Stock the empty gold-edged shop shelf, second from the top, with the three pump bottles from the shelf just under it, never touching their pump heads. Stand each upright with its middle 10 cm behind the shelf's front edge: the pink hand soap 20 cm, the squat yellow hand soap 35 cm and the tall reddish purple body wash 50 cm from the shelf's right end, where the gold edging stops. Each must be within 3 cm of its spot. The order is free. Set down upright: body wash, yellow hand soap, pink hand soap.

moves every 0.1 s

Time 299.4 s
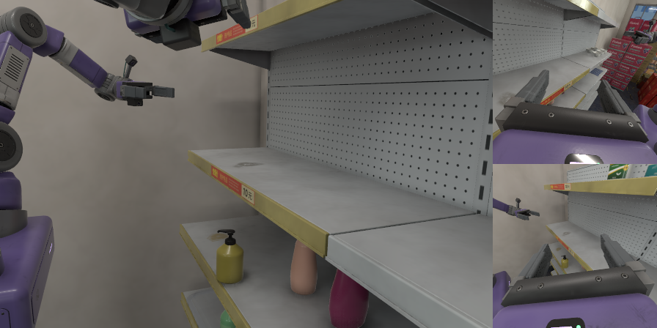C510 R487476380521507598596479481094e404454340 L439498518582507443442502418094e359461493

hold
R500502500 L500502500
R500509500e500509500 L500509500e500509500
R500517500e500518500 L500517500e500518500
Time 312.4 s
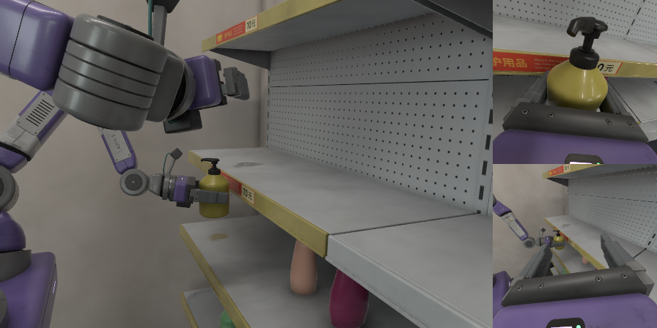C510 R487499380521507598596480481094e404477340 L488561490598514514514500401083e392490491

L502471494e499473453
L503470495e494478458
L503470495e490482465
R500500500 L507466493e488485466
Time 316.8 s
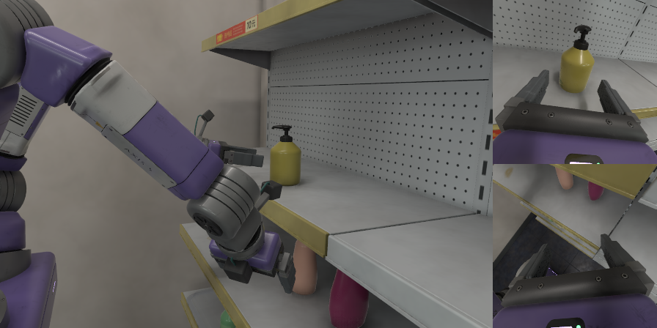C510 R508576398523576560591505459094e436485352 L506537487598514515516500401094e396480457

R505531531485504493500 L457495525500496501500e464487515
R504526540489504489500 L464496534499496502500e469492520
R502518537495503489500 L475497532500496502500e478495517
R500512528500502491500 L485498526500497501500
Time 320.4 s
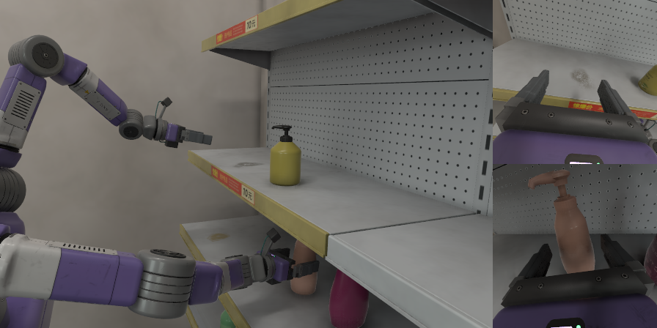C510 R541608492575514564565500424094e468573389 L468533548591521536537500407094e375478480

R523500519
R516500514
R511501509
R506501504
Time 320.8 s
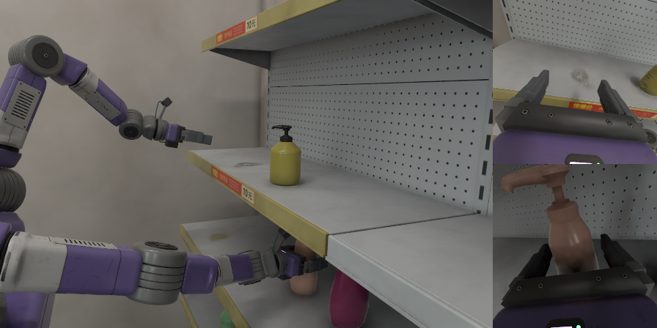C510 R548608498575514564565500424094e462575402 L468533549591521536537500407094e375478480

R502500501
hold
hold
R500500500500500500493
hold
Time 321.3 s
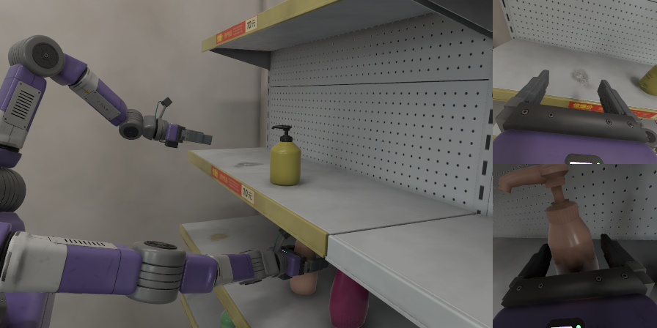C510 R548608498575514564565500424094e461575403 L468533549591521536537500407094e375478480

hold
R500500500500500500493
R500500500500500500493
R500500500500500500493
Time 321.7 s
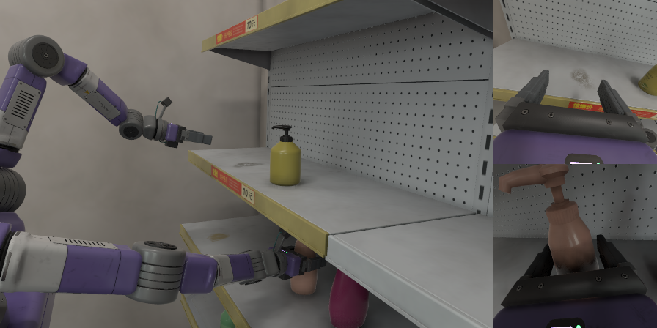C510 R548608498575514564565500424076e461575403 L468533548591521536537500407094e375478480

R500500500500500500493
R500500500500500500493
R500500500500500500493
hold
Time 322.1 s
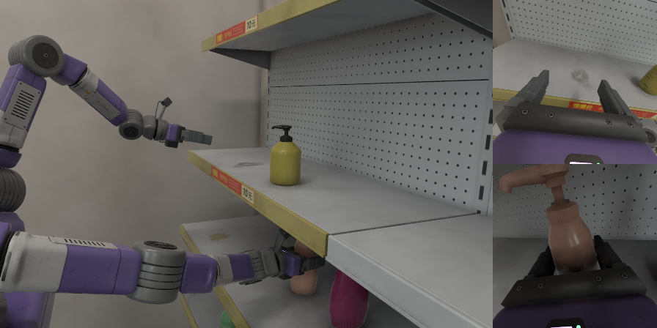C510 R548608498575514564565500424071e461575403 L468533548591521536537500407094e375478480

hold
R500497500500500500493
R500494500500500500504
R500491500
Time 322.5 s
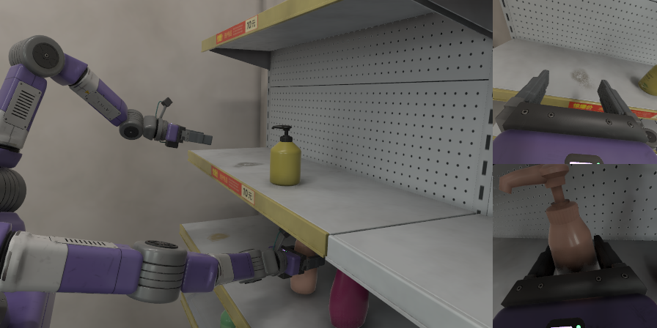C510 R548607498575514564565500424071e462574403 L469533549591521536537500407094e375478480

R500491499
R500494500
R501496500
hold
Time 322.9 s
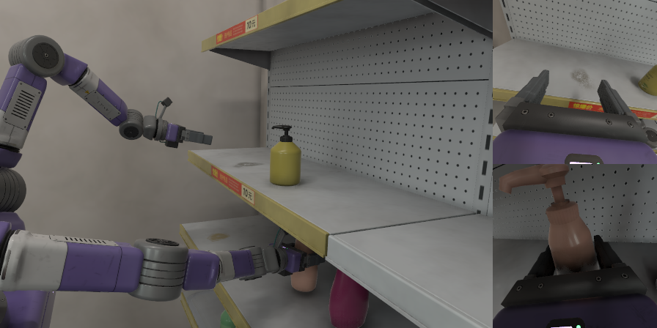C510 R548605498575514564565500424071e463573402 L469533549591521536537500407094e375478480

hold
hold
hold
R493498494
R485498488
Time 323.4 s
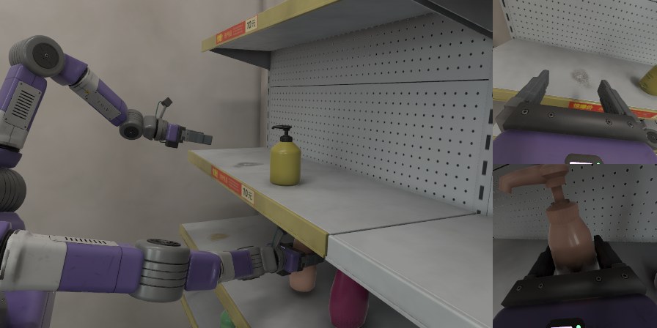C510 R546605496576514564565500424071e464572400 L468533549591521536537500407094e375478480

R477497480e517490464
R470497475500501500500e515489458
R464497469500502500500e513491456
R461497466500502500500e509494456
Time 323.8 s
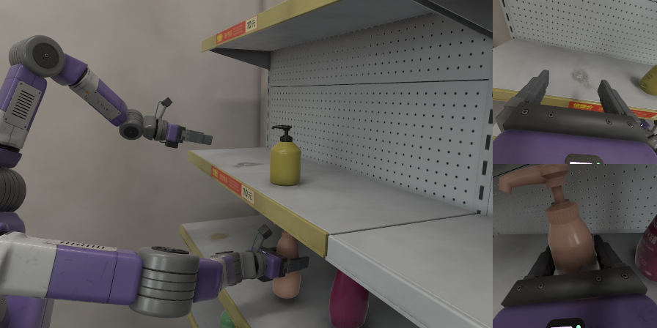C510 R533604485577515562563500422071e470568383 L468533549591521536537500407094e375478480

R460497464500502500500e506495460
R459496465501503500500e503497463
R460494465501504499500e501498468
R461490465500504499500e500496471
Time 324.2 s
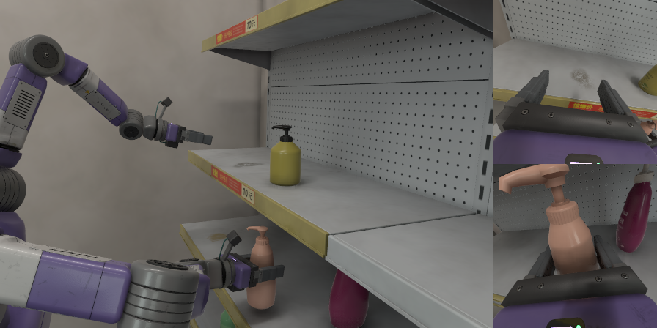C510 R516602470580514559559500420071e472567367 L468533549591521536537500407094e375478480

R466480467500504500500e501487473
R472469469500504500500
R481458473501504500500
R488452477501504500500
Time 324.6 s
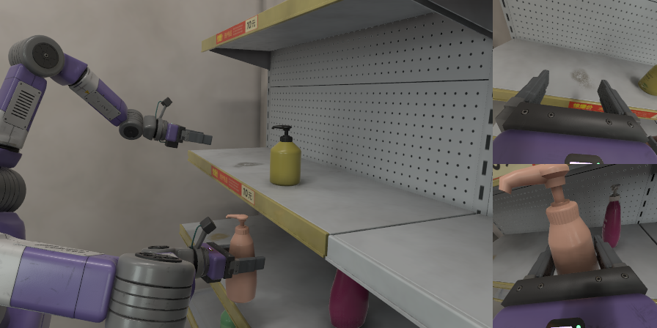C510 R505589457583515554555500416071e472559356 L468533549591521536537500407094e375478480

R495448482500504499500
R499446486500505499500
R502445488501505500500
R503445489501504500500
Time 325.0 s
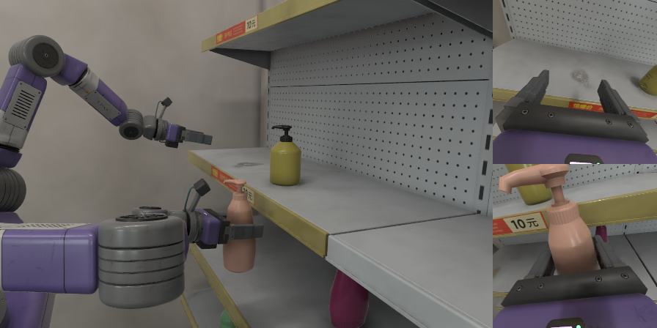C510 R505567451586515549549500413071e471545351 L468533549591521536537500407094e375478480

R505445489500504499500
R505446489500504499500
R504446489500504500500
R505446490500504500500
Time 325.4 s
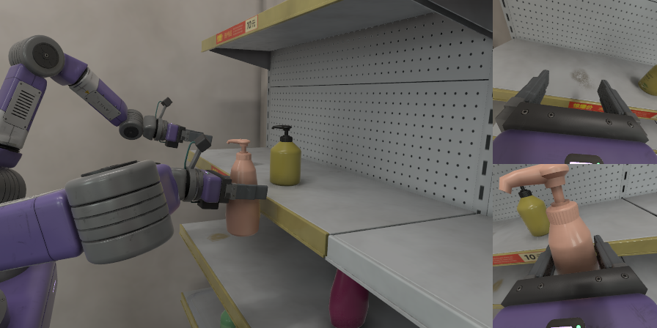C510 R507544446589515544544500410071e467529347 L468533549591521536537500407094e375478480

R510447492500504499500
R517450495501504499500
R527458501501503500500
R537467507500503500500
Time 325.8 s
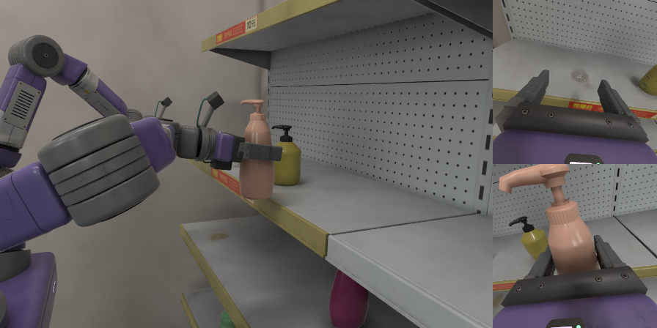C510 R516525445591514539539500408071e463518347 L468533548591521536537500407094e375478480

R545479512
R548490516500501500500e510510523
R549499518
R547505519
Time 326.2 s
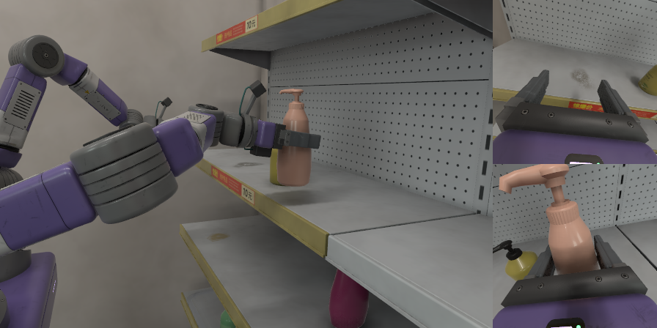C510 R536521452592515537538500407071e466521356 L468533548591521536537500407094e375478480

R538512516500500499500
R528518512
R515519507
R506516503
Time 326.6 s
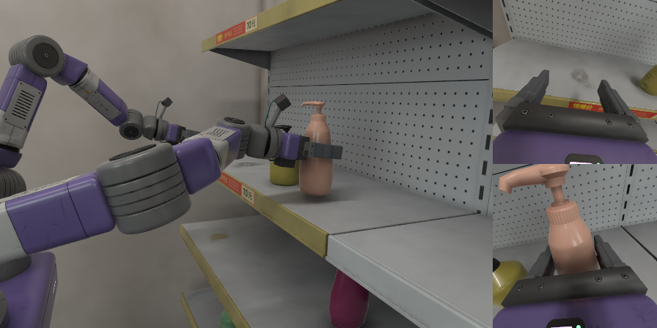C510 R547528456592514537538500407071e469527363 L469533549591521536537500407094e375478480

R501512501
R500508500
R499504500
hold
hold
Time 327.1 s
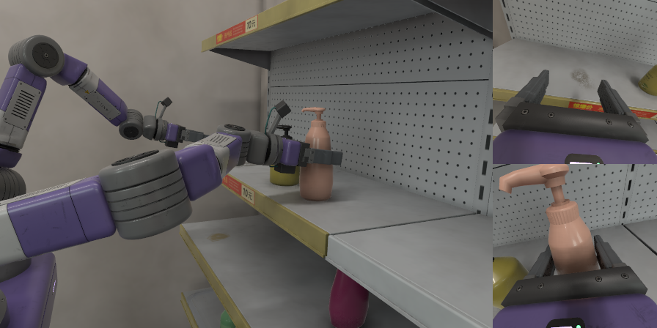C510 R547530456592514537538500407071e470529363 L468533549591521536537500407094e375478480

hold
R500499500
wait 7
R500500500500500500524
hold
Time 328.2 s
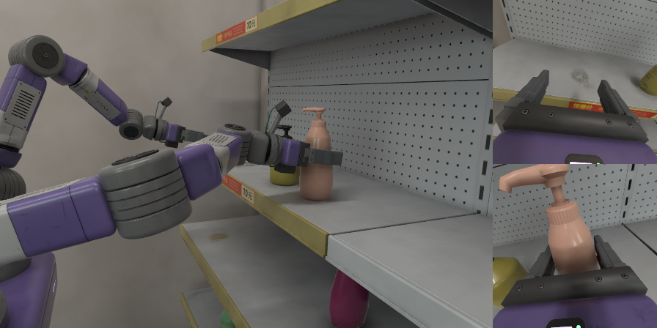C510 R547531456592514537538500407071e470528364 L468533549591521536537500407094e375478480

hold
hold
hold
hold
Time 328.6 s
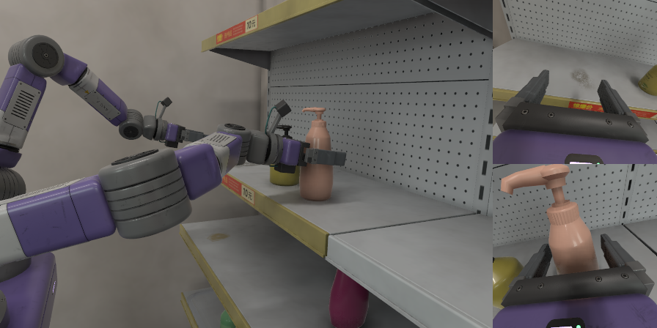C510 R547530456592514537538500407094e470528364 L468533549591521536537500407094e375478480

R498501499
R490501496
R481500492
R471498488
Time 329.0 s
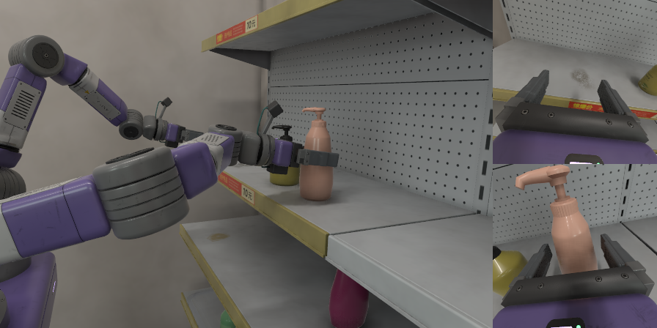C510 R541531454592514537538500407094e469527361 L468533549591521536537500407094e375478480

R463497484
R456497482
R453499481
R454507481e493494480
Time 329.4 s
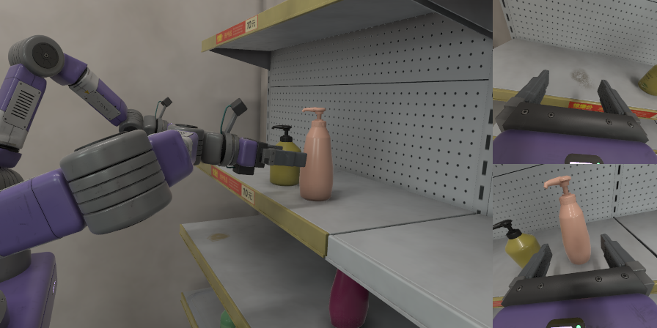C510 R522530446592514537538500407094e466522351 L468533548591521536537500407094e375478480

R458518482500501501500
R469533485
R479544488
R489551492500501500500
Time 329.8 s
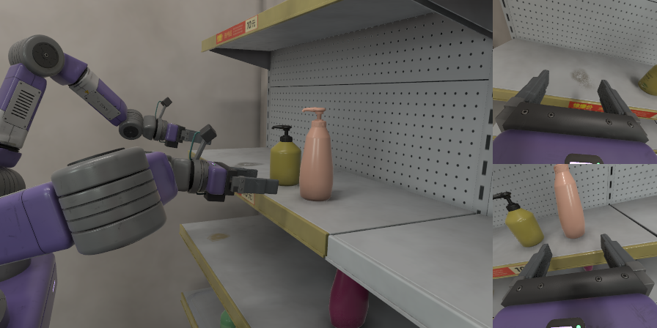C510 R510545440592514537537500407094e466526345 L468533548591521536537500407094e375478480

R495552495500502500500
R499552497
R501552497500501501500
R502553497
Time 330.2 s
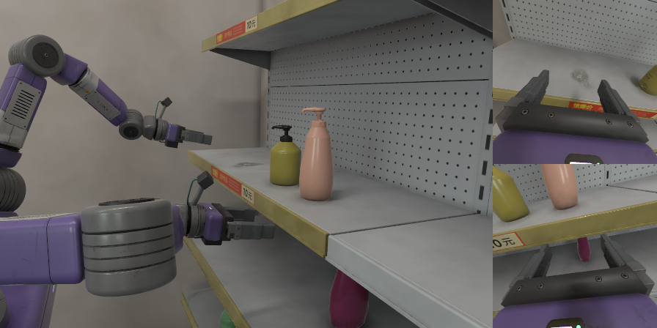C510 R510567439593515535535501406094e469539347 L468533548591521536537500407094e375478480

R503553498499501501500
R507552499
R512551501500501500500
R519548503
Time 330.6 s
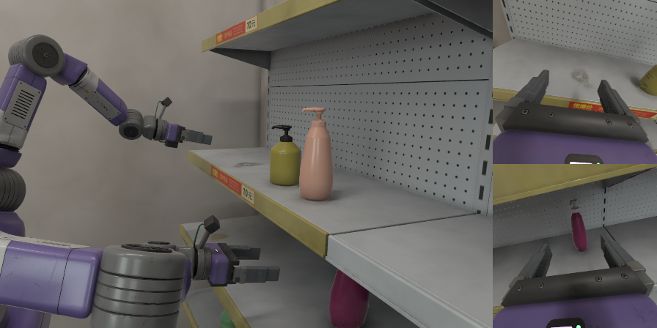C510 R514589439593515533534500406094e471553349 L468533548591521536537500407094e375478480

R525544506500501501500
R533536509
R538527511
R538516511500501500500
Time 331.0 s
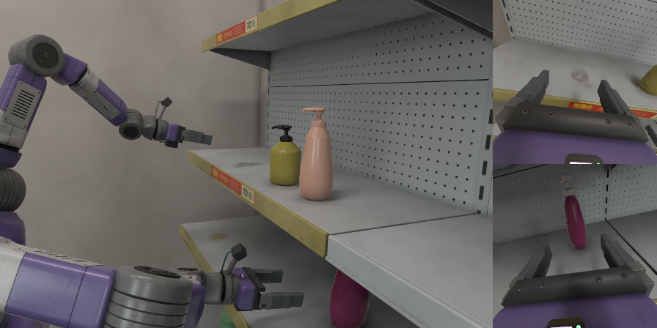C510 R529603443593515532533500405094e471563354 L468533548591521536537500407094e375478480

R533508510
R524503508
R515501505
R507500503
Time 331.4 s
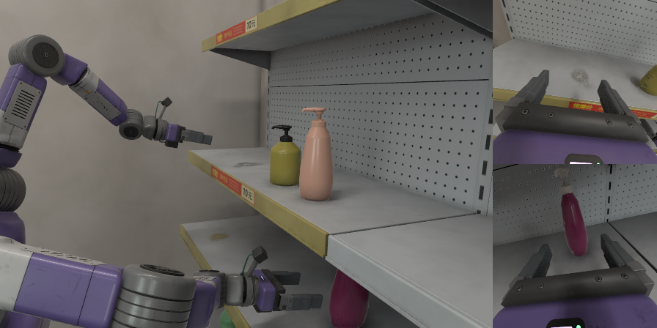C510 R537605446594515532532500405094e472565359 L468533548591521536537500407094e375478480

hold
hold
hold
R509500502500499500500
R520502505500498500500
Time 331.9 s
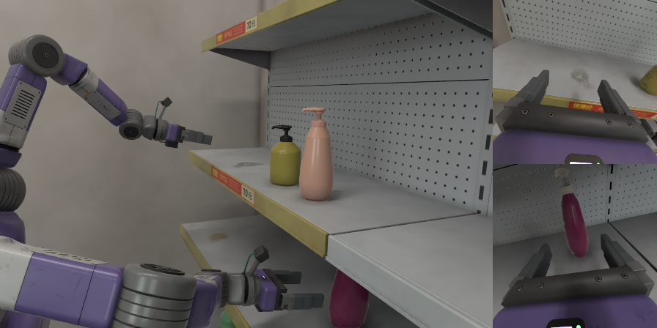C510 R539605446593516532532500405094e472565360 L468533548591521536537500407094e375478480

R531503509500497499500
R539504511500496499500
R543503515500496499500
R542502517500497499500
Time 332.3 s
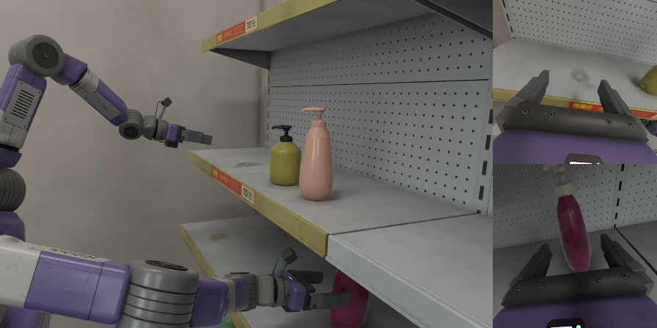C510 R555606451592514537537500407094e472567368 L468533548591521536537500407094e375478480

R537501516501498500500
R530500513
R522500509
R515500506
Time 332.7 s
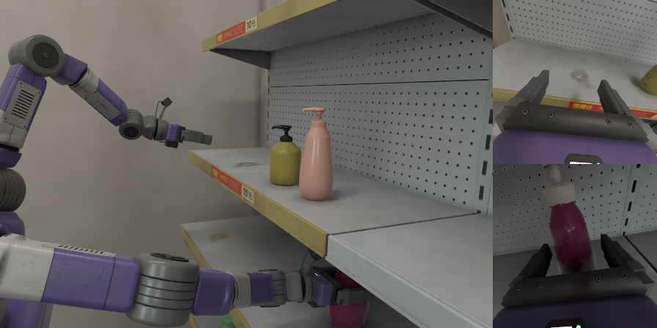C510 R568607457591514538539500408094e470570381 L468533548591521536537500407094e375478480

R508500503
hold
hold
R500500500
R500500500500500500493
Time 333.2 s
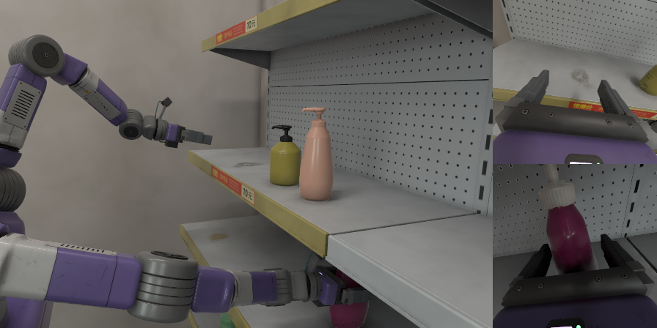C510 R570607457591514538539500408094e469571383 L468533549591521536537500407094e375478480

hold
hold
hold
R500500500500500500493
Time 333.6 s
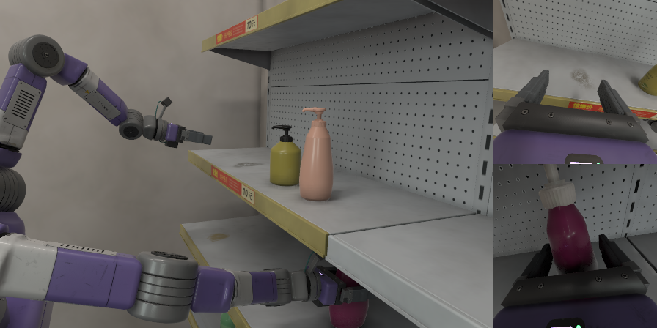C510 R570607457591514539539500408081e469571383 L468533548591521536537500407094e375478480

hold
R500500500500500500493
hold
R500500500500500500493
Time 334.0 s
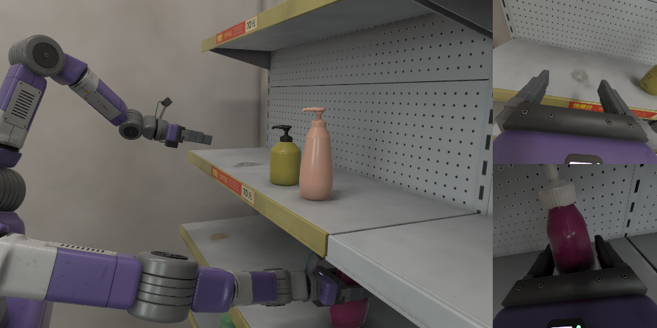C510 R570607457591514539539500408069e469571383 L468533548591521536537500407094e375478480

hold
R500500500500500500493
hold
hold
R500497500500500500504
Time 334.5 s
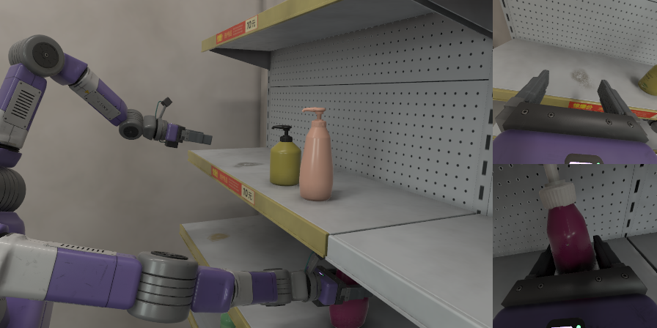C510 R570607457591514539539500408068e469571383 L468533548591521536537500407094e375478480

R500493500
R500491500
R500490500
R500494500
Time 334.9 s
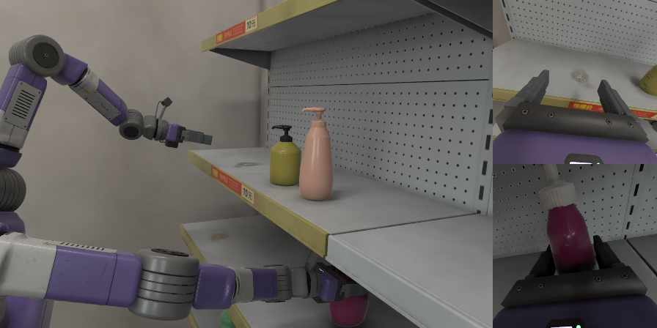C510 R570604457591514539539500408068e470569382 L468533549591521536537500407094e375478480

R500495500
hold
hold
hold
hold
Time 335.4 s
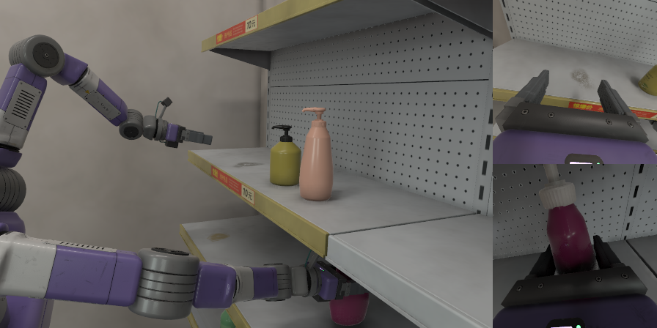C510 R570604457591514539539500408068e470569382 L469533549591521536537500407094e375478480

R492498496
R482498492
R472498487
R463498485
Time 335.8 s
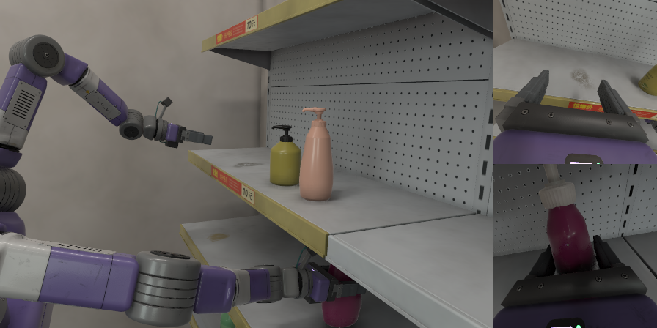C510 R563604455591514539539500408068e472567374 L469533549591521536537500407094e375478480

R456498482500499500500
R451498480500498500500
R450498479500498500500e498491463
R450498480500497500500e497491468
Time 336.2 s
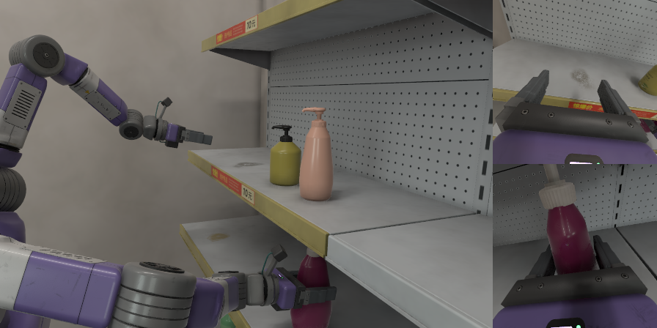C510 R543603446590515540541500409068e472563357 L469533548591521536537500407094e375478480

R450497481500497499500
R449496481500497499500
R449490486500497500500
R451483494501497500500
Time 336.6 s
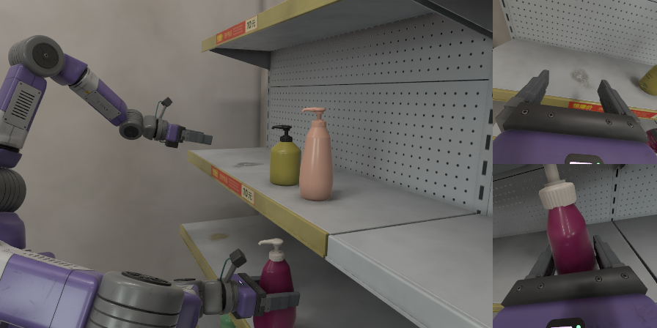C510 R522602439588514544545500411068e469561345 L469533548591521536537500407094e375479480

R456473505501496500500
R463465515500496500500
R470459523500496500500
R476456528501496499500
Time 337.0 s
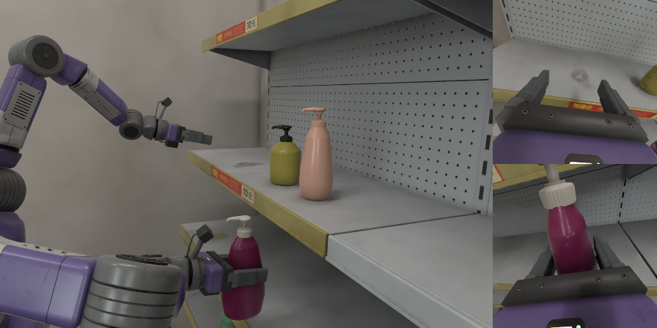C510 R506589443586515549550500413068e470554346 L468533548591521536537500407094e375478480

R481455530501496499500
R484456531500496500500
R486455532500496500500
R486455532500496500500
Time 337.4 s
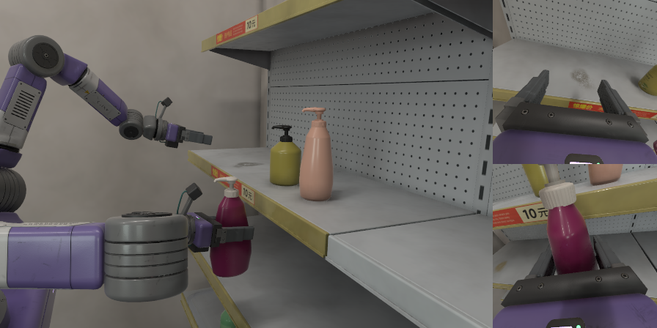C510 R499570456583514554555500416068e472543355 L468533549591521536537500407094e375478480

R486456532500496499500
R486456532501496499500
R487456532501496500500
R487456532500496500500
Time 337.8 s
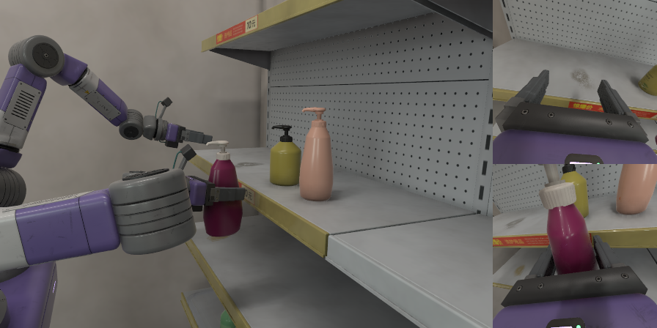C510 R493552470580514559559500419068e471533366 L468533549591521536537500407094e375478480

R486456531500496500500
R487456531500496500500
R489457533500496500500
R492458534500497499500
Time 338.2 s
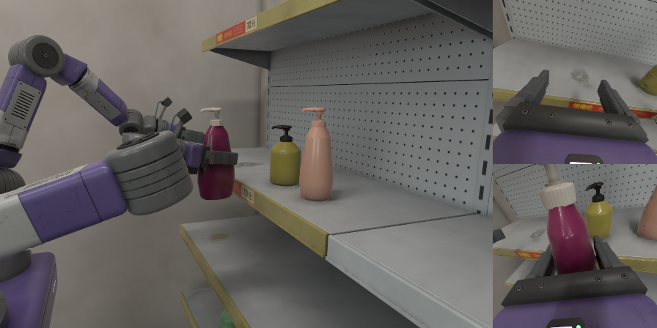C510 R488534484576515563564500423068e468523376 L468533549591521536537500407094e375478480

R500463538500497499500
R510469541501497500500
R521479543501497500500
R529487542
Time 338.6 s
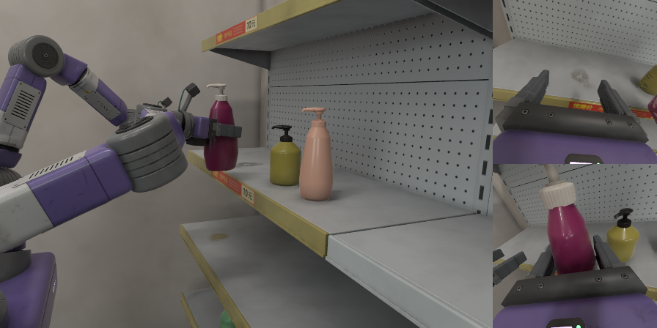C510 R491521502573514566567501426068e464520390 L468533549591521536537500407094e375478480

R535494540500498499500
R537498538
R538502536
R537506534
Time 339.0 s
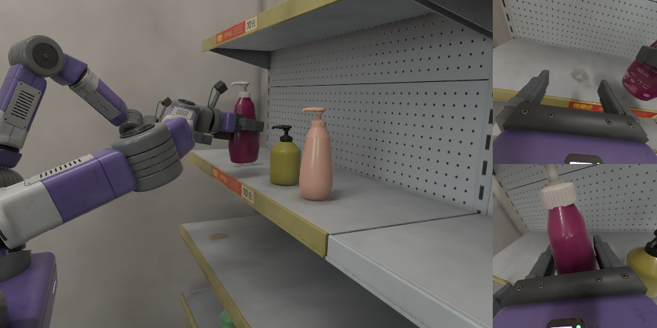C510 R507519519572514568568500427068e459525405 L468533549591521536537500407094e375478480

R531513528
R524517520
R514518511
R506516504
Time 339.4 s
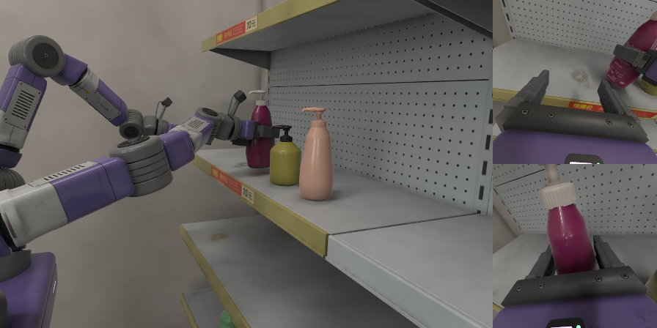C510 R517526528572514568568500427068e453531418 L469533549591521536537500407094e375478480

R502512500
R501507499
R500503499
hold
R500501499
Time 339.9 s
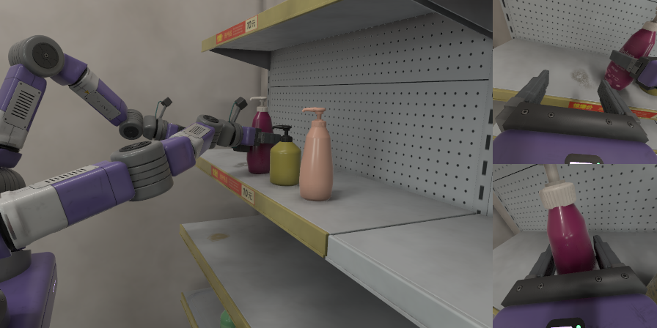C510 R517529529572513568568500427068e453533418 L468533549591521536537500407094e375478480

hold
R500499500
hold
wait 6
R500499500500500500526
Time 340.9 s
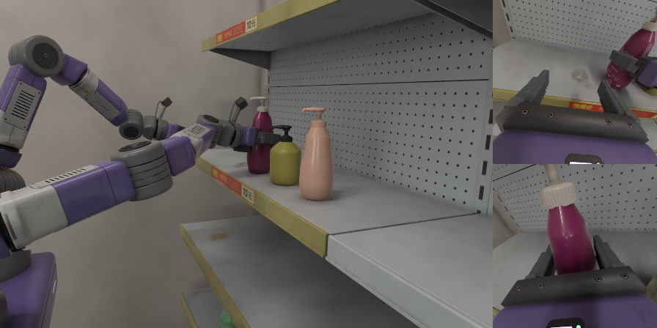C510 R517529529572514568568500427068e453533418 L468533549591521536537500407094e375478480

R500500500
hold
hold
hold
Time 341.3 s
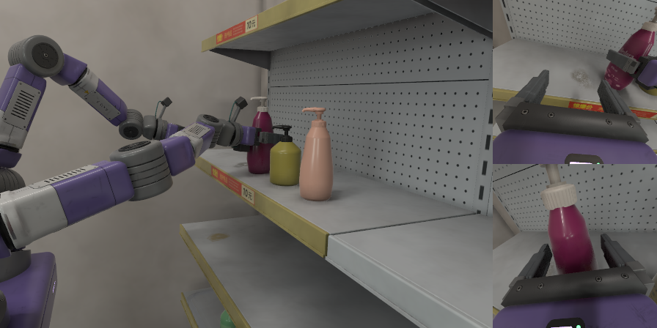C510 R517529529572514568568500427094e453533418 L468533548591521536537500407094e375478480

R500501500
hold
R495500495
R489500488
R480498479
